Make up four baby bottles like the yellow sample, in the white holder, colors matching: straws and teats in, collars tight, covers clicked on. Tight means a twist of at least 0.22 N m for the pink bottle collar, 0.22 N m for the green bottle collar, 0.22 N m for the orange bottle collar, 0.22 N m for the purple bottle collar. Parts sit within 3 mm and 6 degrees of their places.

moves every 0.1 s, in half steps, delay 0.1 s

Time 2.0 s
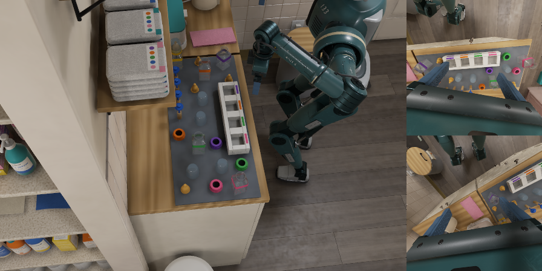C558 R560768575500600500478500402110e580747639 L550784483500600501479501402110e609745439

hold
B500502501
B501505505
B503511510
B504517515
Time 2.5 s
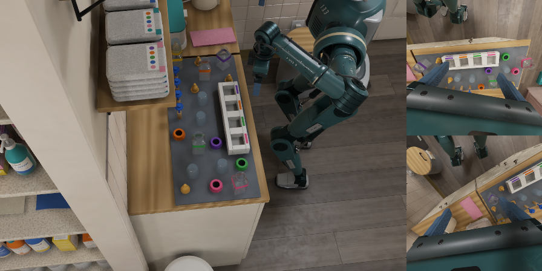C558 R560768572500600500480499402110e577747636 L551784480500600500481500402110e610745436

B505522519
B505526522
B506530525
B507533528
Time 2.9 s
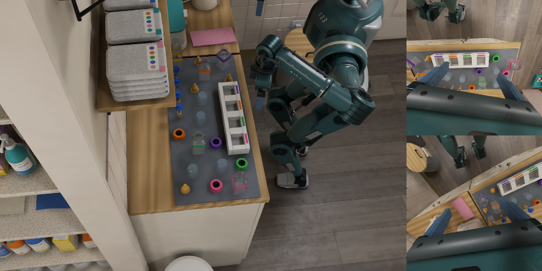C558 R555768556500600500486500401110e568747621 L552784463500600500487501401110e614745424

B508535531
B507536532
B507537532
B507536531
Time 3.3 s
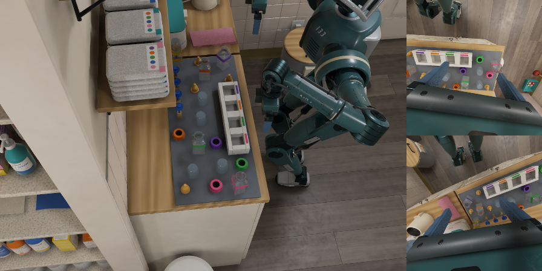C558 R549768532500600500496500400110e557747599 L555784440500600501496501400110e621746407

B507534529
B507532528
B506529525
B505525522
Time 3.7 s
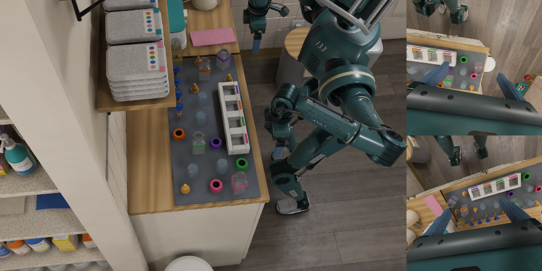C558 R546768511500600500504500400110e548747578 L560784419500600501505501400110e629746392

B504520518
B504515514
B503510509
B501505504
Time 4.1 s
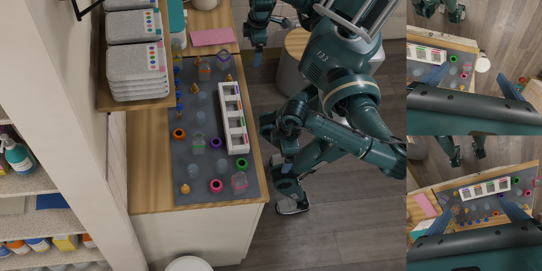C558 R546768499500600500508500400110e545747567 L564784409500600501509501400110e633746384

hold
hold
hold
hold
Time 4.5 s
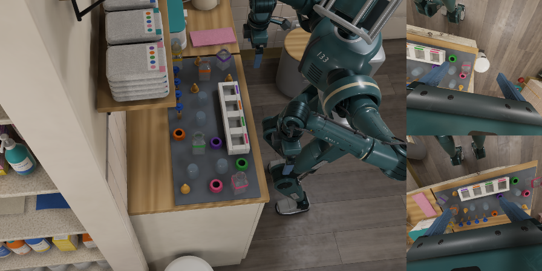C558 R546768500500600500509500400110e545747566 L564784409500600501509501400110e633745384

hold
hold
E499500
E486501
E459502
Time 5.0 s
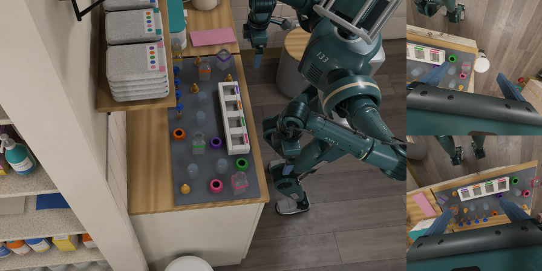C558 R546768499500600500509500400110e545747566 L564784408500600501509501400110e633745384

E425504
E396506
E382507
E386507
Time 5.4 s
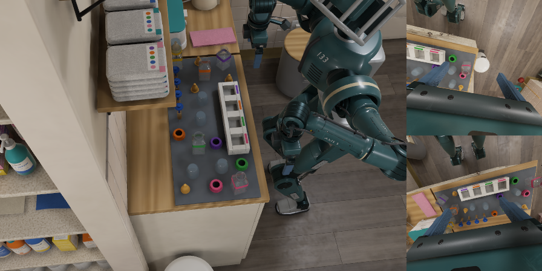C558 R546768499500600500509500400110e545747566 L564784408500600501509501400110e633745384

E408506
E442503
hold
hold
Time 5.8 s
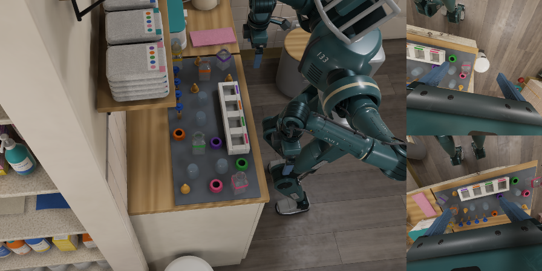C558 R546768499500600500509500400110e545747566 L564784408500600501509501400110e633745384

hold
hold
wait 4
L500502498502498500500
L503502494502496500500
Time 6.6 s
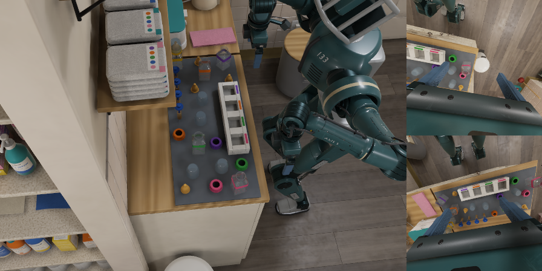C558 R546768499500600500509500400110e545747566 L564784408500600501510501400110e633746384

L503504490504494502500e508510497
L503506488506494503500e512512497
L503508486506492503500e512516495
L503510484506490503500e513520493
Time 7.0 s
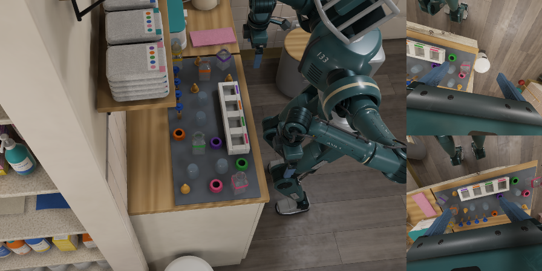C558 R546768499500600500509500400110e545747566 L565785406499600505515505401110e635749383

L503512484508490503500e513524491
L503514484510490503500e513528491
L503516484512490503500e513532491
L501520486514490501500e511534491
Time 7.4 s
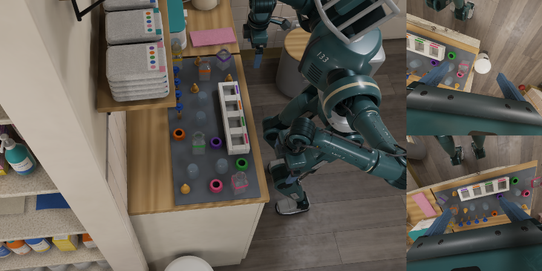C558 R546768499500600500509500400110e545747566 L565788403496599512522512403110e638755381

L497524488514490501500e505536490
L495526491514490501500e501542490
L492526495514492501500e501544490
L488526499514494501500e491540491
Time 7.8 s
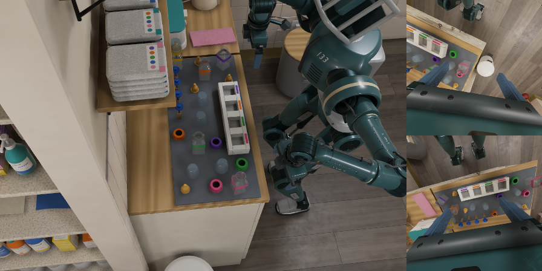C558 R546768499500600500509500400110e545747566 L564794401494597522528523407110e639764379

L484528505514496501500e489542491
L481528510512498499500e479538492
L477526514512498499500e475536492
L474526516510500499500e471532491
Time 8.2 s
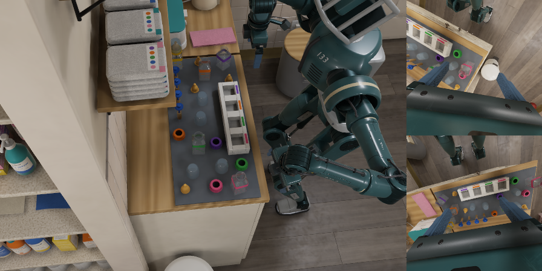C558 R546768499500600500509500400110e545747566 L560800403493595531530532410110e635772377

L470522519508502499500e464528495
L468518525506504499500
L467516527504504498500e458520498
Re500500500 L467512527500504498500e458508500
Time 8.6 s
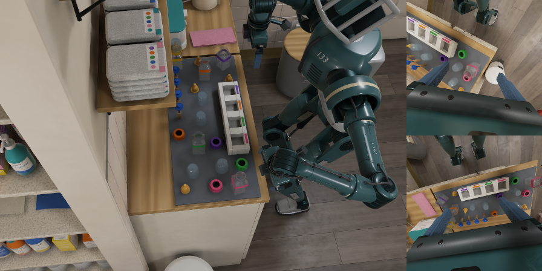C558 R546768499500600500509500400110e545747566 L553804408495593536529536411110e626777376

L468508525498506498500e458498502
Re500498502 L463502527496506498500e451490504
Re502498502 L468502525492506497500e453486504
Re502502500 L472498520490504497500e461482507
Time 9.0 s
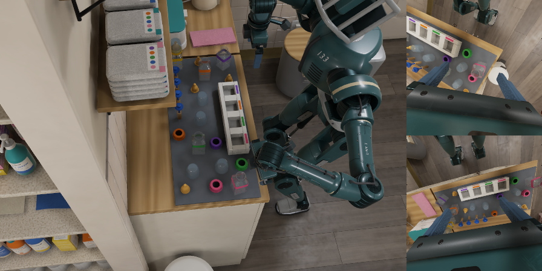C558 R546768499500600500509500400110e545746567 L546805413499594533525532409110e617776377

L474494516490504497500e465478507
L477492512488504499500e465472509
L479490508486502499500e469468509
L480488502484500499500e473466510
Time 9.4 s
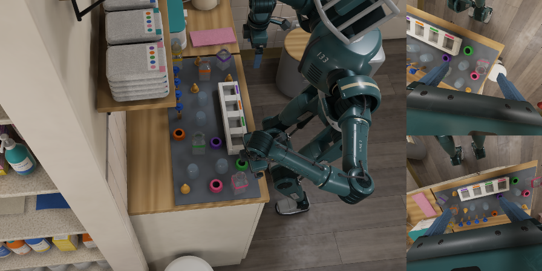C558 R546768499500600500509500400110e545746566 L541803416501597524524523406110e610770379

L484486499484500499500e479464510
L486486497486498501500e487466509
L488484495486498501500e489468509
L491484491486498501500e491468509
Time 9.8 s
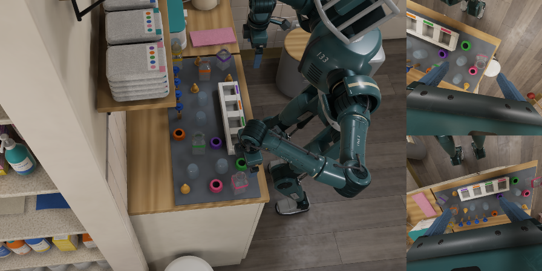C558 R546768499500600500509500400110e545746566 L538800415501599513524512404110e606763381

L491484489486496501500e493470509
L493486489488496501500e495474508
L495488491490496501500e499478506
L497490492492496501500e499480506
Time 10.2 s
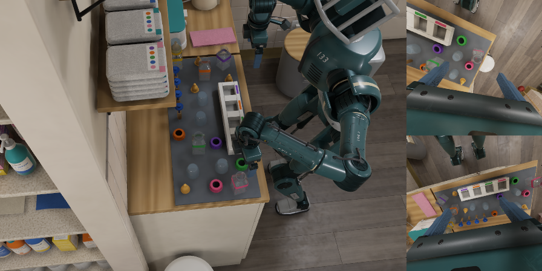C558 R546768499500600500509500400110e545746566 L536797413500600504527504404110e605757382

L499492492494498499500e500488504
L499494494496500500500e500490504
L498496496
hold
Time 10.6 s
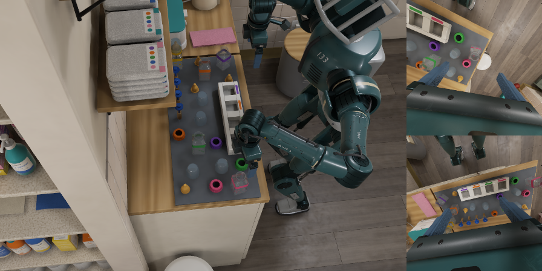C558 R546768499500600500509500400110e545747566 L536795412500600500528500404110e605755383

hold
hold
R492520523500508500460e501498534 L500532502498498500460
R483542551500516500500e504496571 L500566502
R474558570500526500500e514490596 L500588502
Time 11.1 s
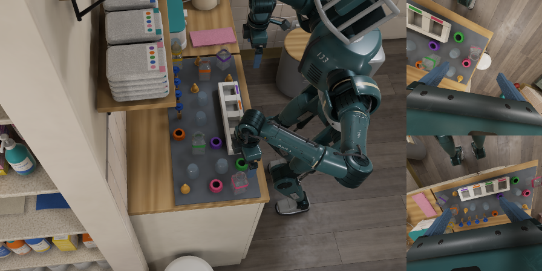C558 R545771503500600500505500400103e545746574 L536800412500600500529500404101e605757382

R473564578500532500500e525484601 L500594502
R473566578500536500500e526494593 L502582500
R475562574500538498500e519514580 L502560500500500500500
R475560572500538498500e514528572 L500534500
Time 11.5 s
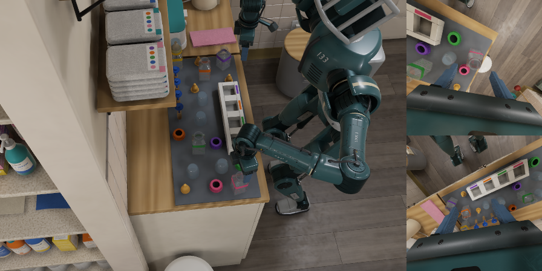C558 R539785519500600500481500402070e550746593 L536818412500600500529499404070e605762381

R476560570500536500500e514534566
R476558568500536500500e517534562
R476560568500538500500e521534560
R476562570500538500500
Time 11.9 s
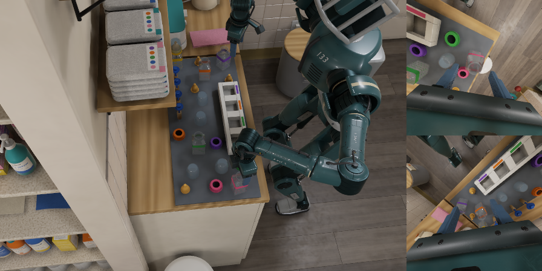C558 R534798534500600500454500411070e554753608 L536821412501600500529499404070e605762381

R475564572502536500500
R473566572500534500500
R476566570500530500500
R481558559500524500500
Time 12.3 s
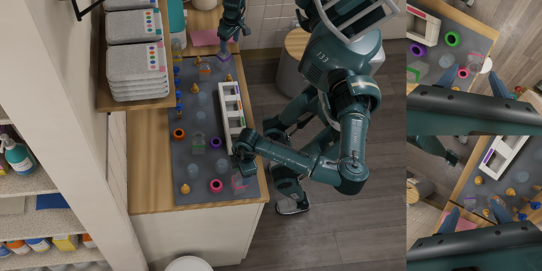C558 R528812549501600499432500426070e560762619 L536821412500600500529500404070e605762381

R486546541502516500500
R492526521502508500500
R497508506500502500500
hold
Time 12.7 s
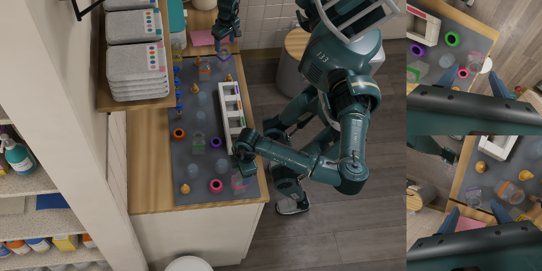C558 R526820557501600500425501434070e562765623 L536821412500600500529499404070e605762381

hold
R502522498 L500524500500500498500
R502548498 L500550500500498498500
R500572498500502500500 L500572498e492530497
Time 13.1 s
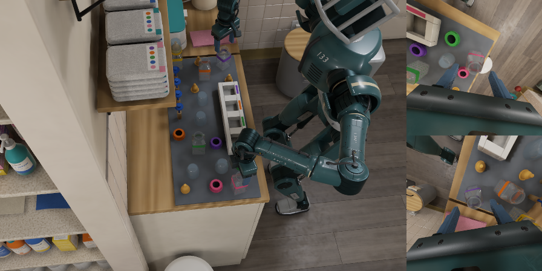C558 R526823557501600500425500434070e561767623 L536824412501600500529499404070e604763381

R500578500 L500580500
R500568500 L502570500
R500548500500500502471 L502548500500500500471
R500528500 L500526500
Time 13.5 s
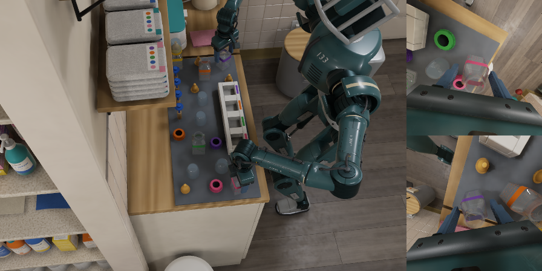C558 R526838557501600500425500434070e560773622 L536839412502600500529499404069e603768381

R500512500 L500512500
hold
R500500500
hold
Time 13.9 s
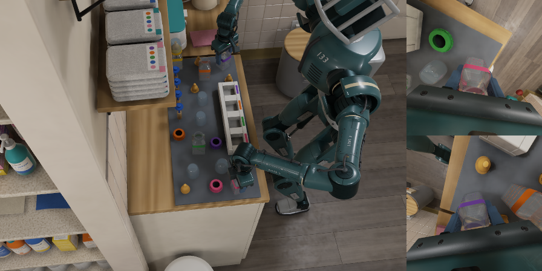C558 R526841557500600500425500434048e560774622 L536842412501600500529499404049e602769381

hold
L500502500500500500490
R500500500500500500490
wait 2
R500476496500494500500
R501450488500486500500
R503438464500470500500
R507442440500456500500
